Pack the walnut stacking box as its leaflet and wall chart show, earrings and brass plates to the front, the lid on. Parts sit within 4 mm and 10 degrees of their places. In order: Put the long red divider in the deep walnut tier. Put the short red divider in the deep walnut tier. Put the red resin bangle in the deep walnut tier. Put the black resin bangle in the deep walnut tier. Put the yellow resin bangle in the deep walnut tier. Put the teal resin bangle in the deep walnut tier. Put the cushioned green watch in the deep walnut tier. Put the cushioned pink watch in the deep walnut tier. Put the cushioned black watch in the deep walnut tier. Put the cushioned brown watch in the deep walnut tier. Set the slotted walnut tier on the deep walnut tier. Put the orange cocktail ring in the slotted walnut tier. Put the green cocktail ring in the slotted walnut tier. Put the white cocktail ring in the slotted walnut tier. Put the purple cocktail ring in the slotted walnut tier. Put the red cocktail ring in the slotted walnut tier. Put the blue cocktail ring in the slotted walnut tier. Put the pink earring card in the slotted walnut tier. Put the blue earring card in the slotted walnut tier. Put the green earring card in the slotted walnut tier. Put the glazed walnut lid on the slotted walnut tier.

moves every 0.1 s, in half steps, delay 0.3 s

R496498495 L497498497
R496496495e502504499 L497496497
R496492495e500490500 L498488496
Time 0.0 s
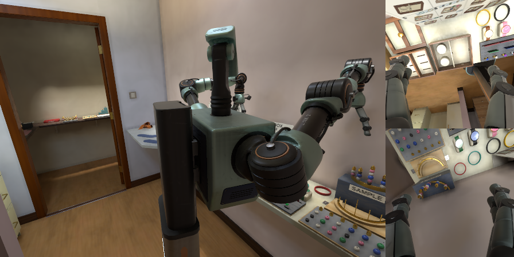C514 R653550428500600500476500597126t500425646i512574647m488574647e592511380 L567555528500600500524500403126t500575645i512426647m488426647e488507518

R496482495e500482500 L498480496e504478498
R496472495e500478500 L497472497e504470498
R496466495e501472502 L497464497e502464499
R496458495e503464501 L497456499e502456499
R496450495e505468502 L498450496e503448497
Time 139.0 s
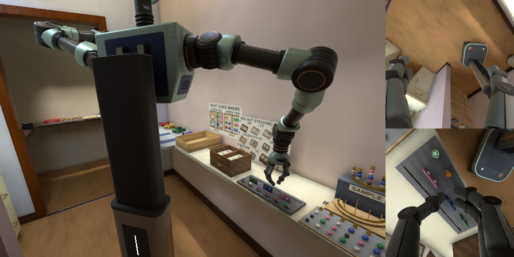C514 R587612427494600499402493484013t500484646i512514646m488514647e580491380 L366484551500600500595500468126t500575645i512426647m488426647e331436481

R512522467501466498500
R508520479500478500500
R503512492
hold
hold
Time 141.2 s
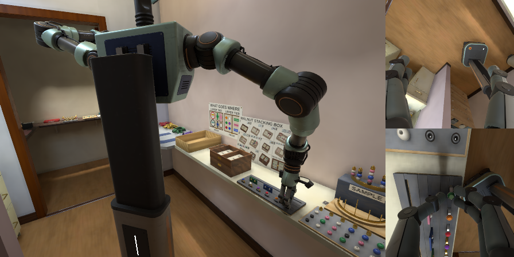C514 R592627415496600496421494439013t500484646i512514646m488514647e567509373 L366484551500600500595500468126t500575645i512426647m488426647e331436481

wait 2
Rt500506500i500496500m500495500
hold
Rt500506500i500496501m500495500
Rt500501500i500496501
Rt500503498i500499499m500498499
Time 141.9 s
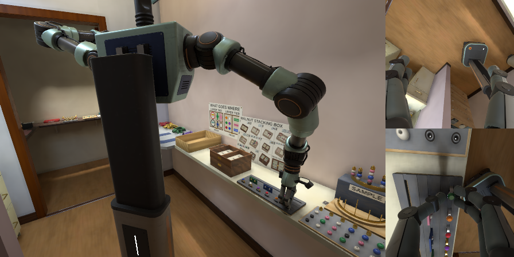C514 R592627415496600496421494439009t500487646i512513646m488512647e567509373 L366484551500600500595500468126t500575645i512426647m488426647e331436481

Rt500507497i500497498m500495498
hold
Ri500496498
R501492498m500495498
R501478498
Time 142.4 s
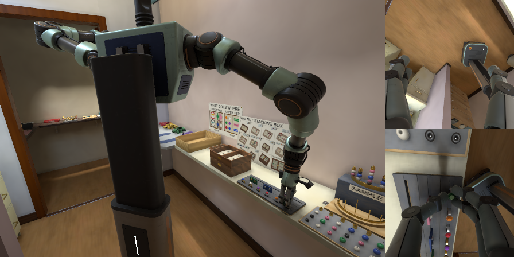C514 R592627415496600496421494439003t500490645i512511647m488510647e567509373 L366484551500600500595500468126t500575645i512426647m488426647e331436481

R498460506
R492444517
R482438537
R472436564
R465444584499502502500
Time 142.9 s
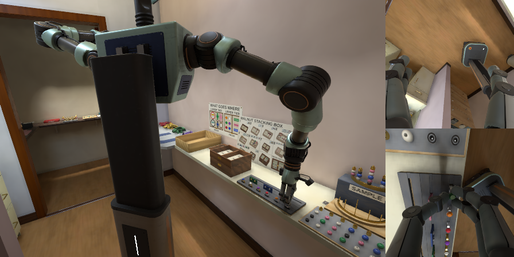C514 R592621416496600496421495439002t500491645i512511646m488510647e574498374 L366484551500600500595500468126t500575645i512426647m488426647e331436481

R461452593
R459462594t500502499
R458468596503502500500i500499500
R467478578
R483490540
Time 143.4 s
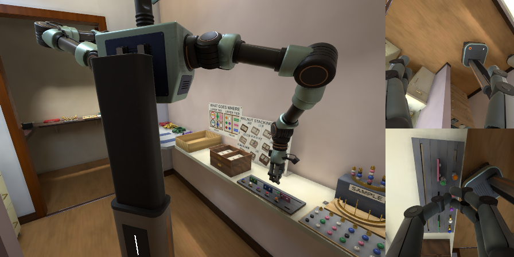C514 R583607436496600495421494439000t500495644i512508645m488506645e579496381 L366484552500600500595500468126t500575645i512426647m488426647e331436481

R496498509
hold
R501500498
hold
hold
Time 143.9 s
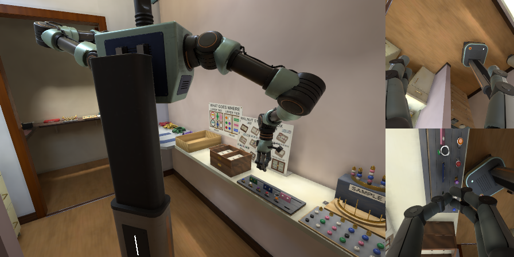C514 R578603449496600496420495440000t500495644i512507645m488506645e573509381 L366484551500600500595500468126t500575645i512426647m488426647e331436481

hold
R504506491500522500500
R510512483500546500500t500496501i500504501m500503501
R513514480501564498500t500486502i500512502m500512502
R513512482501570498500t500479502i500518502m500519502
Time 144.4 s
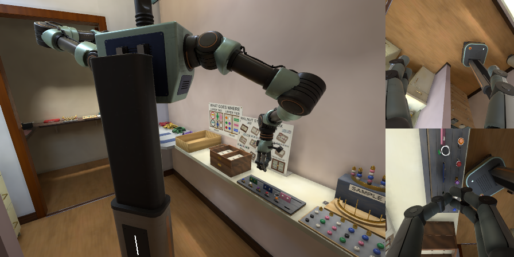C514 R578604448496600496417495445000t500495644i512507645m488506645e573508380 L366484551500600500595500468126t500575645i512426647m488426647e331436481

R511512486501572498500t500482501i500516501m500517501
R511510486501574498500t500489500
R509510484500574500500
R508510486500574500500
R507510488500572497500
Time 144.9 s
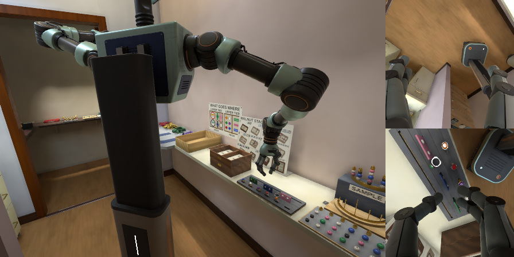C514 R581607445496600500400496498031t500475646i512524647m488523647e574505379 L366484551500600500595500468126t500575645i512426647m488426647e331436481

R510508487500574497500
R510508487500574500500
R508508489500574500500
R507510488498572499500
R507510488498572499500
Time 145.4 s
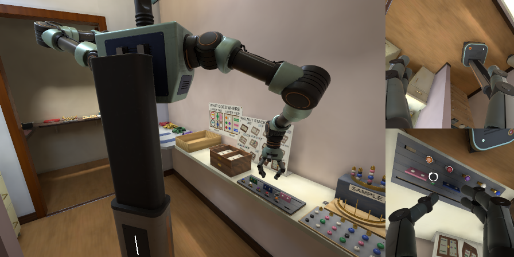C514 R584610442498600502422497562037t500473645i512527647m488526647e574504378 L366484551500600500595500468126t500575645i512426647m488426647e331436481

R507510488498572499500
R507510488500574500500
R508510489500576500500
R508510489498572499500
R508510489498572499500
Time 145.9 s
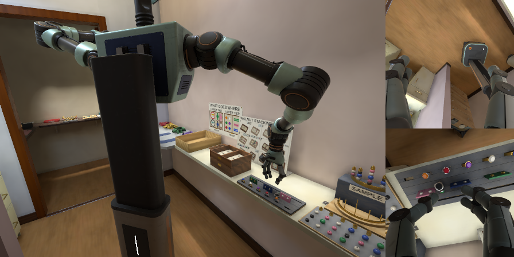C514 R586613439499600502486498599037t500473645i512527647m488526647e572505377 L366484551500600500595500468126t500575645i512426647m488426647e331436481

R507512488500574500500
R506514489500574500500
R507516490499572502500
R507518490499562502500
R503520492500548500500
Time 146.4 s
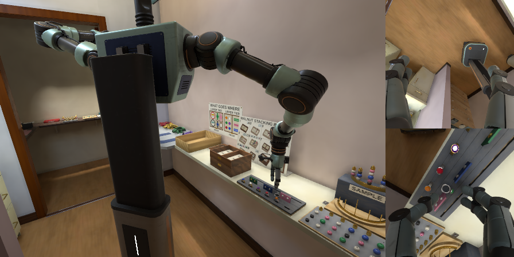C514 R588616436500600501546499589037t500473645i512527647m488526647e570508376 L366484551500600500595500468126t500575645i512426647m488426647e331436481

R501512496498526499500
R500504497
hold
hold
R501512498502502501500
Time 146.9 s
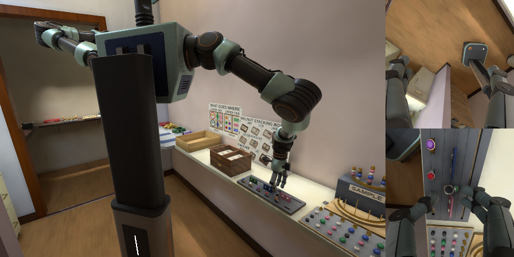C514 R590621435500600500578500562037t500473645i512527647m488526647e567513377 L366484551500600500595500468126t500575645i512426647m488426647e331436481

R501524498503504500500
R501530498
R500528497
R500520497
R498514499
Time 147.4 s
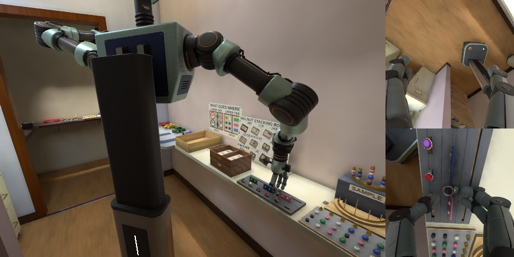C514 R590624435500600500579500561037t500473645i512527647m488526647e563518378 L366484551500600500595500468126t500575645i512426647m488426647e331436481

hold
hold
R501500498
hold
hold
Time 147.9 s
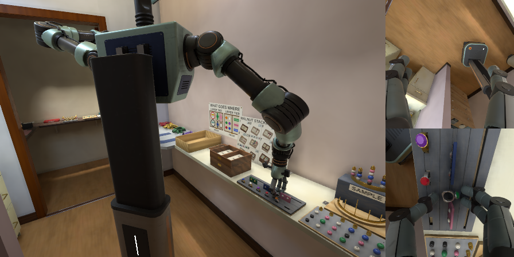C514 R590628435500600501579500561037t500473645i512527647m488526647e561521379 L366484551500600500595500468126t500575645i512426647m488426647e331436481

hold
R498502499
R498508499
R500510497
R500498497m500501500
hold
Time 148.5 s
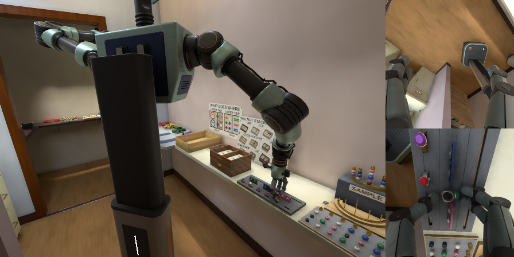C514 R590629435500600501579500561037t500473645i512527647m488526647e560522379 L366484551500600500595500468126t500575645i512426647m488426647e331436481

hold
hold
hold
hold
Rt500505500i500495500m500495500
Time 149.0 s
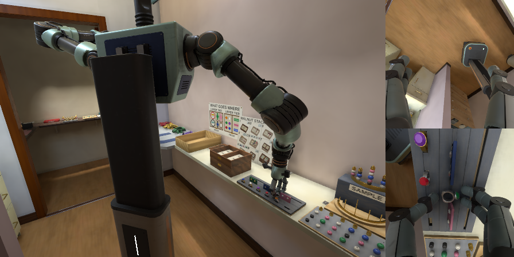C514 R590629435500600501579500561037t500472645i512527647m488526647e560522379 L366484551500600500595500468126t500575645i512426647m488426647e331436481

R498498499499502502500
Rt500505500i500495500m500495500
R500498497500500500500t500505500i500495500m500495500
Rt500505500i500495500m500495500
R501498498500502500500t500505500i500495500m500495500
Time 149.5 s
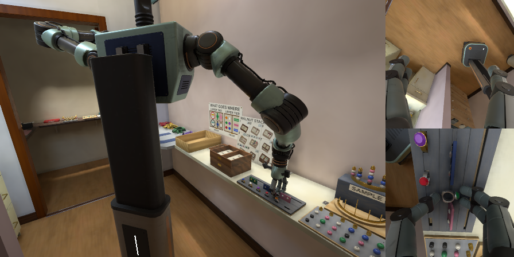C514 R590629435499600500580500560029t500477645i512523647m488522647e560522379 L366484551500600500595500468126t500575645i512426647m488426647e331436481

R503498502500510500500t500500501i500495500m500495500
R504500505500518500500t500499500i500494500m500500499
R505500506500524500500i500494500m500501500
R508500506500524500500i500494499
R508500506500524500500i500493499
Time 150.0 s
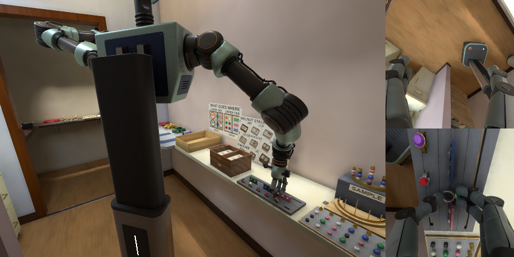C514 R590629435500600500582500557020t500480646i512517647m488517647e561522380 L366484551500600500595500468126t500575645i512426647m488426647e331436481

R506500505500524500500i500494500
R506500505501524498500i500494500
R506500505501524498500i500494500
R507500508500524500500t500504499i500498499m500497499
R505500506500522500500t500505499m500496499
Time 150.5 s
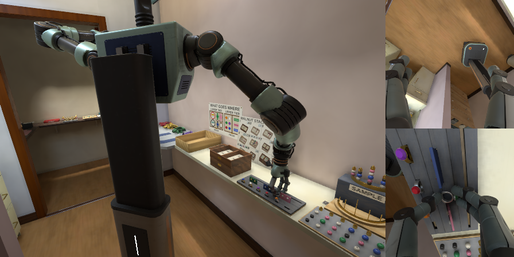C514 R592629437499600500593501537018t500478646i512509647m488518647e561524381 L366484551500600500595500468126t500575645i512426647m488426647e331436481

R505500504500514500500t500505499i500500499m500495499
Ri500499499
R501500498m500497499
hold
Rt500503499m500498499
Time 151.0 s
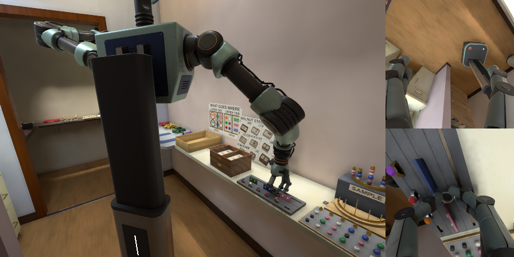C514 R593629439499600500598501520014t500480646i512506646m488517647e561524383 L366484551500600500595500468126t500575645i512426647m488426647e331436481

Rt500501500m500499500
Rt500499500i500501500m500501500
Rt500497500i500503500m500502500
R501500498t500496500i500504500m500504500
R501492498t500495500i500506500m500505500
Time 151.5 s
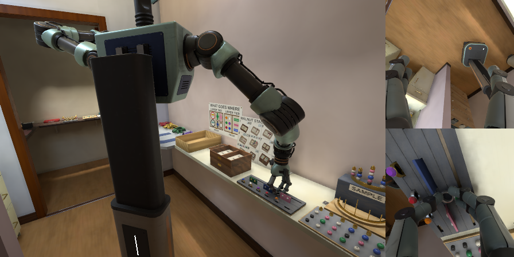C514 R593629438499600500598501520015t500480646i512505646m488517647e561524383 L366484551500600500595500468126t500575645i512426647m488426647e331436481

R501482498t500490500i500520501m500509500
R500472497t500493500i500518501m500506500
R498466499t500499500i500513501
R498468499
R500474497
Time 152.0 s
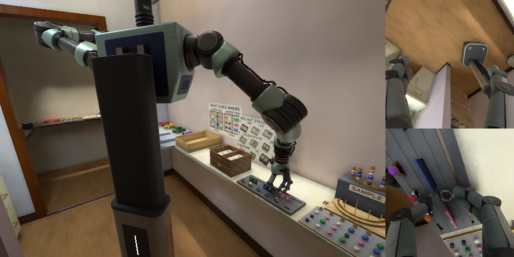C514 R593625439500600500598500520038t500470646i512523646m488526647e563521381 L366484551500600500595500468126t500575645i512426647m488426647e331436481

R500484497
hold
hold
hold
R493490490501494498500t500509500i500492500m500491500
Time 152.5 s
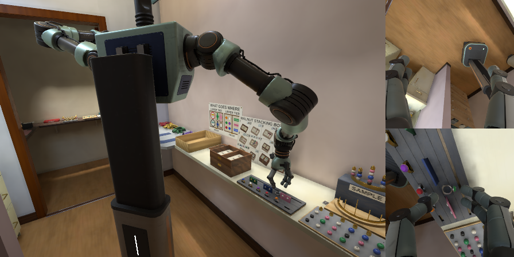C514 R593620439500600500598500520037t500472646i512526647m488526647e567516380 L366484551500600500595500468126t500575645i512426647m488426647e331436481

R485482476501486496500t500502500i500499500m500498500
R476484462501476496500t500504499i500497499m500497499
R469492452501470496500t500506500i500495500m500494500
R467500450502468497500t500505500i500495500m500495500
R469506454502470497500t500505500m500496500
R478510466502478497500t500504500i500495500m500496500
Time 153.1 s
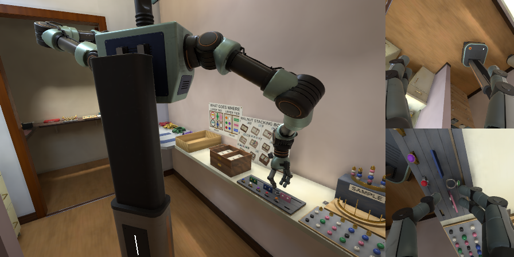C514 R589618432503600501594497535026t500478645i512521646m488521646e571506375 L366484551500600500595500468126t500575645i512426647m488426647e331436481

R484512478501486498500t500504499i500498499m500497499
R491508488500492500500t500502500i500497500m500497500
Rt500502499
Rt500502499i500498500m500498500
Rt500499500i500499500m500499500
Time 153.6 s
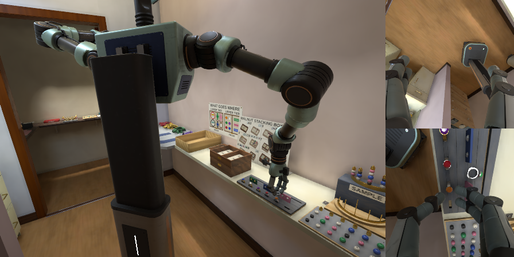C514 R584620424505600503586494551014t500485645i512516646m488516646e569502371 L366484551500600500595500468126t500575645i512426647m488426647e331436481

R501500498t500499501
R501512498
R501522498
R500526500500502500500
R500526497
R498520499
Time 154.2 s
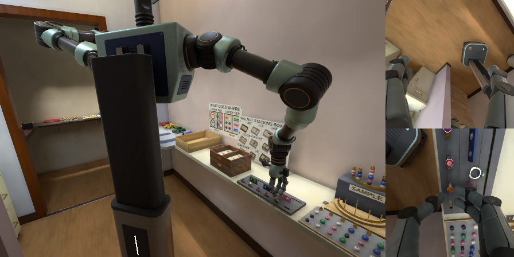C514 R584622424504600503585495552012t500485646i512514646m488514646e566506370 L366484551500600500595500468126t500575645i512426647m488426647e331436481

R500512500
R500506500
hold
hold
hold
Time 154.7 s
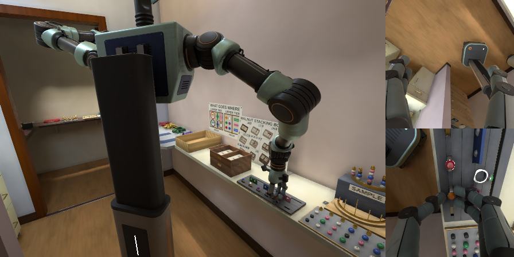C514 R584627424504600502586495551012t500485646i512514646m488514646e561513370 L366484551500600500595500468126t500575645i512426647m488426647e331436481

Rt500505500i500496500m500496500
hold
Rt500505500i500495500m500495500
R500500497i500495500m500495500
Rt500503499i500499500m500499500
Rt500506497i500497498m500497498
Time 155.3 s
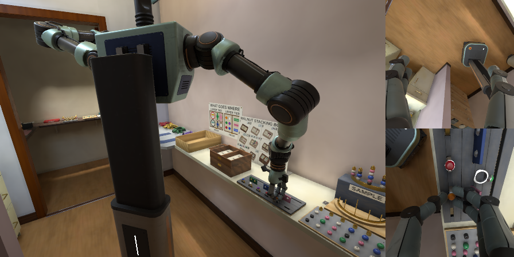C514 R584627424505600502586495551006t500488646i512511647m488511647e561513370 L366484551500600500595500468126t500575645i512426647m488426647e331436481

hold
Rt500507497i500495498m500495498
R500492500t500506498
R500478500
R499462504
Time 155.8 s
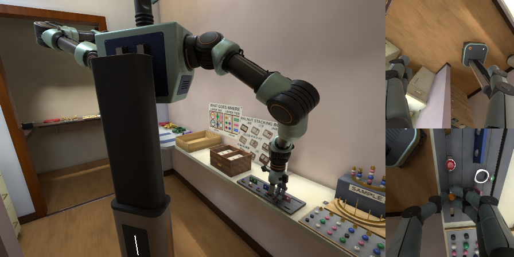C514 R584628424505600502586495551003t500490645i512511646m488510646e561513370 L366484551500600500595500468126t500575645i512426647m488426647e331436481

R497448510
R492440531
R482438557500500500500
R475442576
R474450588501500498500
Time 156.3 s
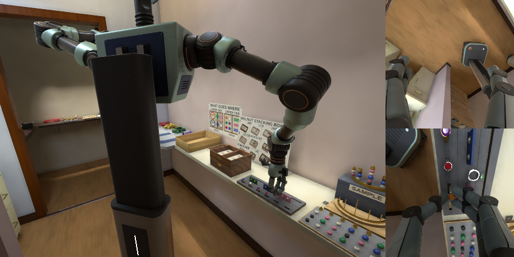C514 R583617427505600503586495551003t500490645i512511647m488510646e571501372 L366484551500600500595500468126t500575645i512426647m488426647e331436481

R473460592
R471466593501500498500
R472472594
R471476596502502497500
R471480598
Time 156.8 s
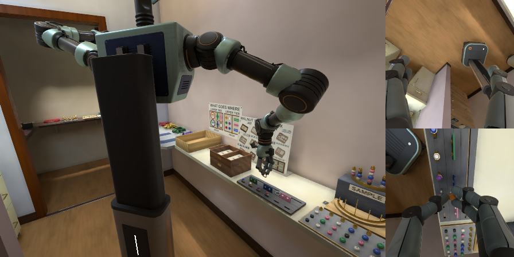C514 R576605451506600503586494551003t500490645i512511647m488510646e568512378 L366484551500600500595500468126t500575645i512426647m488426647e331436481

R470482600
R470484600501500498500
R470486600
R470488600501500496500
R470490600
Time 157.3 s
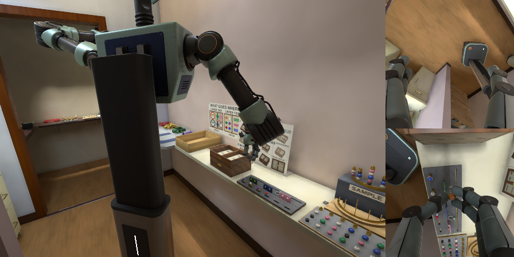C514 R569600478507600504586492550003t500490645i512511647m488510646e548540398 L366484551500600500595500468126t500575645i512426647m488426647e331436481

R471492598502502497500
R473492597
R471494598
R471496598501500498500
R473498597502500497500
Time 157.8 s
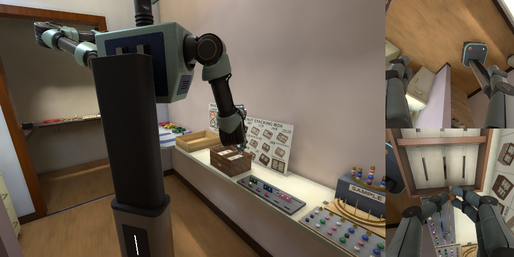C514 R561597506509599505587489549003t500490645i512511647m488510646e530549428 L366484552500600500595500468126t500575645i512426647m488426647e331436481

R473500597
R475504591
R477510580502500497500
R486524552
R493538522
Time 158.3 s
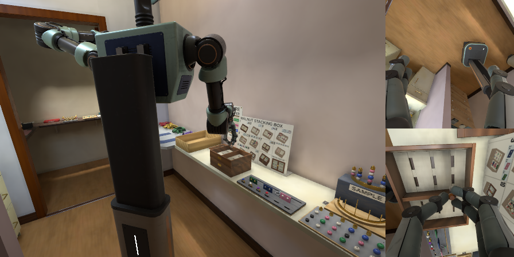C514 R553598533511599505586488549003t500490645i512511647m488510646e522543454 L366484552500600500595500468126t500575645i512426647m488426647e331437481

R499542502
R501534496
R502522497
hold
hold
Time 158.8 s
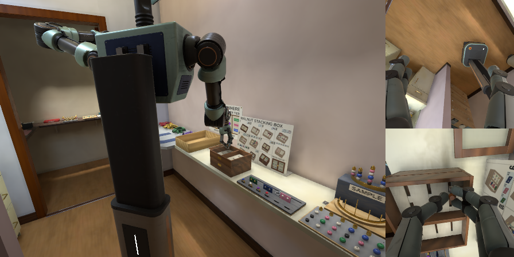C514 R551607540512599506586487549003t500490645i512511647m488510646e521539461 L366484552500600500595500468126t500575645i512426647m488426647e331437480

hold
hold
hold
hold
R504498495
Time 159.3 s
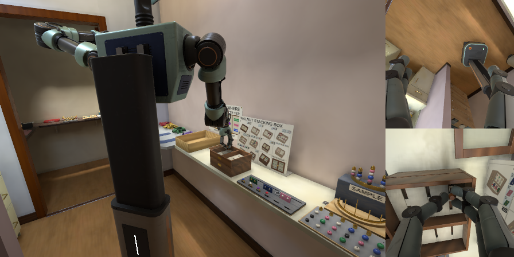C514 R551608540512599506586487549003t500490645i512511647m488510646e521539461 L366484552500600500595500468126t500575645i512426647m488426647e331437480

hold
hold
hold
R501500496500504500500
R501506496500508500500
R500508497501508498500
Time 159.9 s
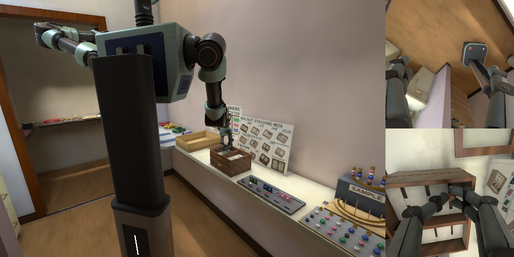C514 R551608540512599506586487549003t500490645i512511647m488510646e522539460 L366484552500600500595500468126t500575645i512426647m488426647e331437480

R501506498
R500506497502502501500
R502508497
R502508497
R502508497
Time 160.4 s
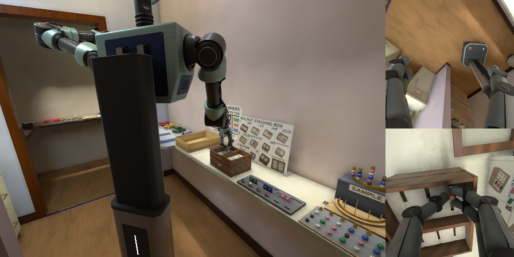C514 R551610540512599506589486544003t500490645i512511647m488510646e521539461 L366484552500600500595500468126t500575645i512426647m488426647e331437480

R501508498
hold
hold
hold
R501498496t500503499i500497499m500498499
